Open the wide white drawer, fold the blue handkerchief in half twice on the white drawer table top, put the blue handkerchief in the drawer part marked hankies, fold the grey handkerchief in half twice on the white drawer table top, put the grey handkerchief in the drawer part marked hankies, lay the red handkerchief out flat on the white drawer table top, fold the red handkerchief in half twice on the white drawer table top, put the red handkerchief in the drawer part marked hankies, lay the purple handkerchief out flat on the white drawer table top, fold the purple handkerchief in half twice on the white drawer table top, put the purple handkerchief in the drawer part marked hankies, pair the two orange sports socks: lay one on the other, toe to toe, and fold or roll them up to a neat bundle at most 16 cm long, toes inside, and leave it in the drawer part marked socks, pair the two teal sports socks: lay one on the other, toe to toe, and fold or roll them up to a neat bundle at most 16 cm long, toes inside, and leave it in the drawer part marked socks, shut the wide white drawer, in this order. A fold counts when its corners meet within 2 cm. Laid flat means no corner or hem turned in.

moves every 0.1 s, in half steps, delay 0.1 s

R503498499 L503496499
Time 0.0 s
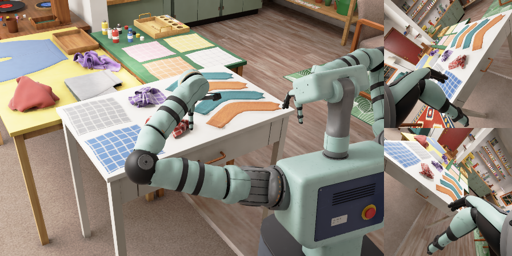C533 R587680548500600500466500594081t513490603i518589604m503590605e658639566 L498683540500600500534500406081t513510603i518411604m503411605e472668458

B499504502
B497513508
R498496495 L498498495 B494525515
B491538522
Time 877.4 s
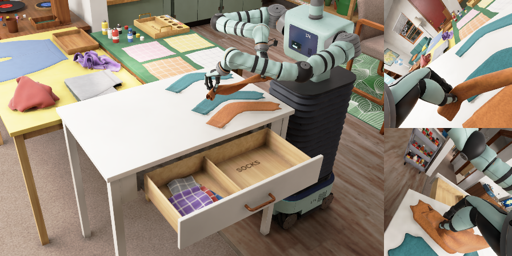C533 R589718694500600500507500400000t513531606i517542605m503540606e537681775 L526718659500600501587501450000t513472606i517459605m505459606e616686644

hold
hold
hold
hold
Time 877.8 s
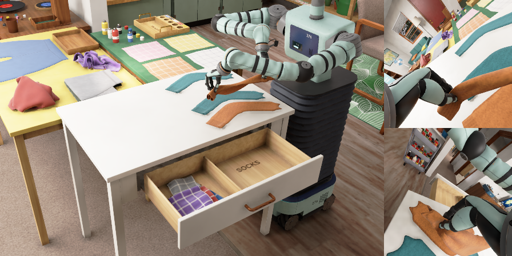C533 R589718694500600500507500400000t513531606i517542605m503540606e539681773 L526718659500600500587500450000t513472606i517459605m505459606e617686641

hold
hold
hold
hold
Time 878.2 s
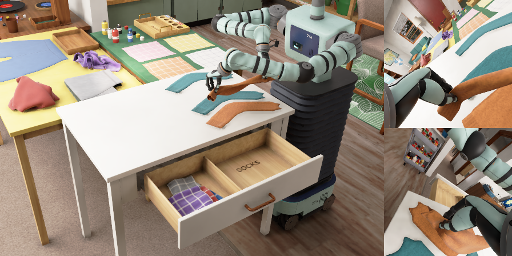C533 R589718693500600500507500400000t513531606i517542605m503540606e539681773 L527718658500600500587500450000t513472606i517459605m505459606e618686641

hold
hold
hold
hold
hold
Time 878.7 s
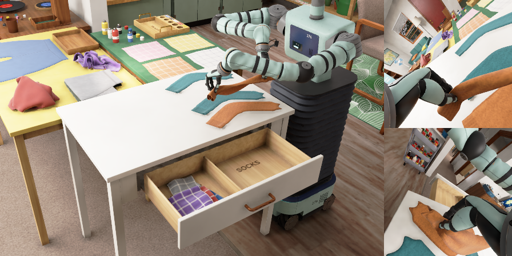C533 R589718694500600500507500400000t513531606i517542605m503540606e539681773 L526718659500600500587500450000t513472606i517459605m505459606e617686641

hold
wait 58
R502510501 L503508504
R503524504 L502522505
R503534504 L502534505
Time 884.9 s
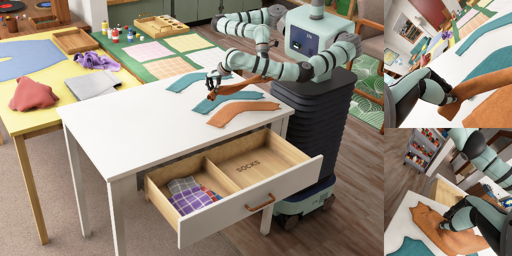C533 R589719694500600500507500400000t513531606i517542605m503540606e539682773 L526719659500600500587500450000t513472606i517459605m505459606e617686641

R503538504 L503538504
R504536502 L504536502
R505530498 L504532500
R508524493 L508524493
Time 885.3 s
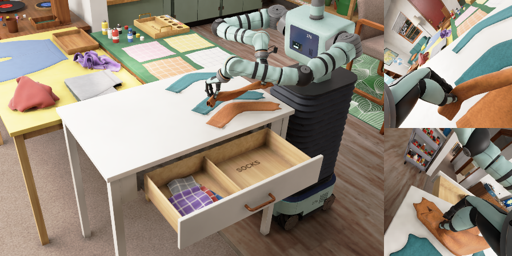C533 R589727694500600500507500400000t513531606i517542605m503540606e540689774 L526727659500600500587500450000t513472606i517459605m505459606e618691642

R513520487 L513520487
R516518481 L516516481
R514518480 L517516479
R515518483 L516518481
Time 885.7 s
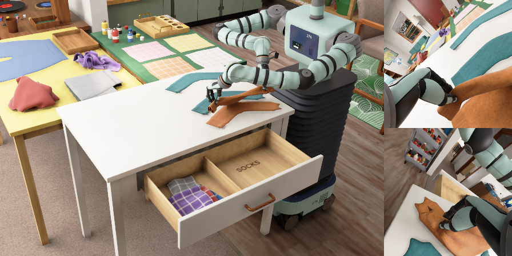C533 R591733691500600500507500400000t513531606i517542605m503540606e541694771 L528733657500600500587500450000t513472606i517459605m505459606e620694641

R515520483 L514518485
R513520484 L514520485
R512518486 L512520486
R511520487 L512518486
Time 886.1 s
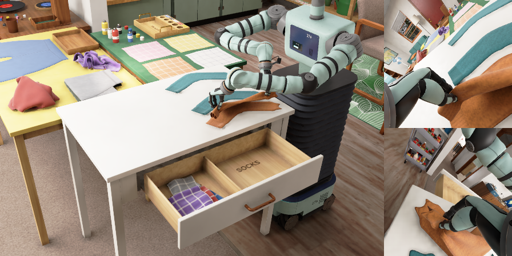C533 R594738687500600500507500400000t513531606i517542605m503540606e543698766 L531738652500600500587500450000t513472606i517459605m505459606e623697638

R511520487 L511518487
R510518489 L510518489
R509518491 L509518491
R507516495 L508516493
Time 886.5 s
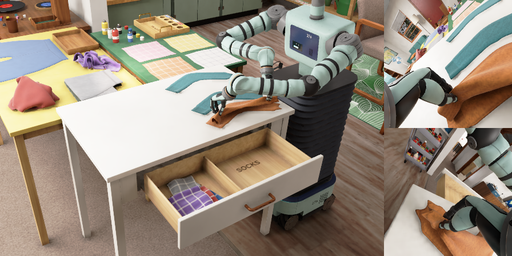C533 R596743684500600500508500400000t513531606i517542605m503540606e545702764 L533743649500600500587500450000t513472606i517459605m505459606e625700638

R506514496 L506514496
R504510497 L505508498
R503504499 L504504500
hold
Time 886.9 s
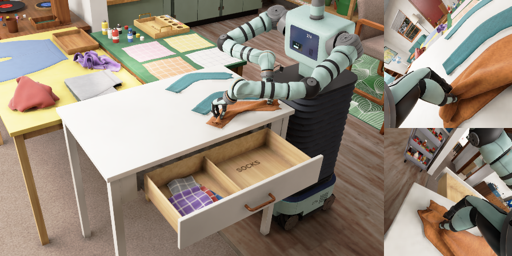C533 R597746683500600500507500400000t513531606i517542605m503540606e547705763 L534746648500600500587500450000t513472606i517459605m505459606e626702637

R502498501
R502498501
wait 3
L502498501
R502500501t502520492i499489495m500497497 L502500501t502478492i499510495m499504497
R502504501t500501498i501507501m500513501 L504502502t501497498i501490502m499488501
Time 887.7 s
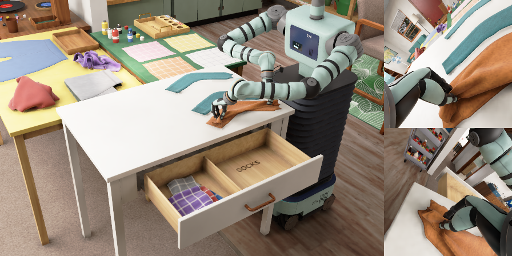C533 R597747683500600500507500400000t513531606i517542605m503540606e547705763 L534747648500600500587500450000t513472606i517459605m505459606e626702637

Rt500480500i501523501m500527501 L503502504t500517499i502473501m499471501
Rt500473499i500528500m501529500 Lt501524499i502470500m499471499
Rt500474499 Lt500525499i502477498m500479498
Rt500487499i500513499m500511499 L502496501t500513499
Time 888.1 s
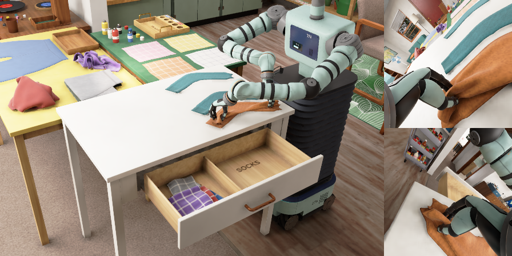C533 R597748683500600500507500400031t513518606i518561607m503563606e547705763 L534748648500600500587500450034t512483605i517437607m504435607e626702638

Lt500505500
Ri500502499 Li500499500m500499500
hold
hold
hold
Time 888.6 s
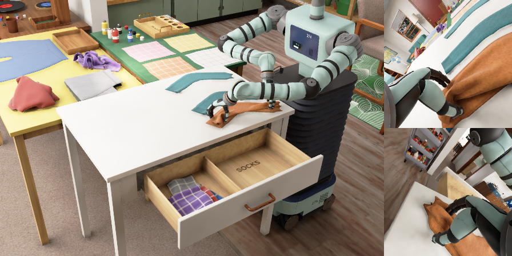C533 R597748683500600500507500400056t512505605i518573605m503574605e547706763 L534748648500600500587500450057t513495605i518427605m504426605e626702638

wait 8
R501484503 L504484502
R501472503 L504470502
R502466501 L504466502
R502466501 L502466501
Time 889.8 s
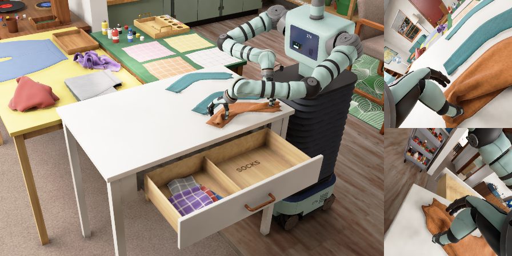C533 R597744683500600500508500400056t513505605i518573605m503574605e547704762 L534744648500600500587500450057t513495605i518427605m504426605e626701637

R502468501 L502466501
R502470501 L501470503
R502480501 L503480504
hold
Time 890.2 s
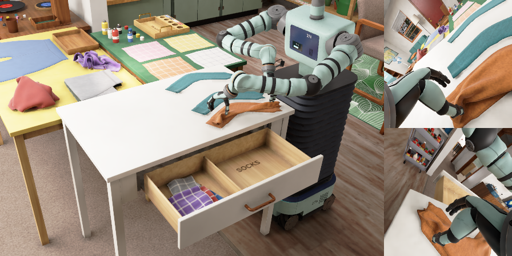C533 R597738682500600500507500400056t513505605i518573605m503574605e545699761 L534738648500600500587500450057t513495605i518427605m504426605e626698636

hold
L502496501
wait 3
Le496478496
L503498504500502500500e496454487
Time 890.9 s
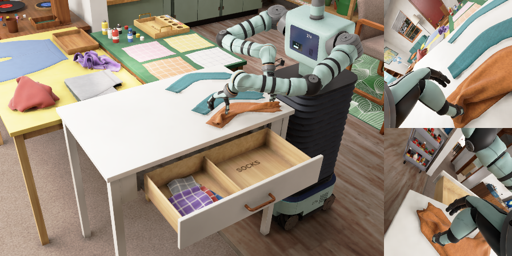C533 R597738682500600500507500400056t513505605i518573605m503574605e545698761 L534738648500600500587500450057t513495605i518427605m504426605e626697635

Le495444488
Le492444494
Le489444499
Le487446504
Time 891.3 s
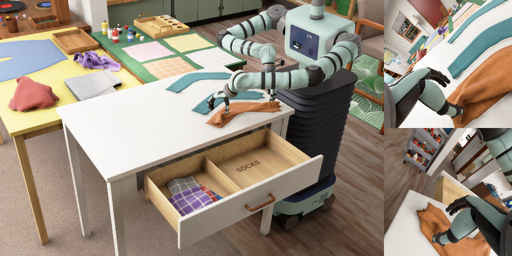C533 R597738682500600500507500400056t513505605i518573605m503574605e545698761 L534738648500600500586500449057t513495605i518427605m504426605e625686632

Le487448509
Le484452514
Le481456520
Le479460523
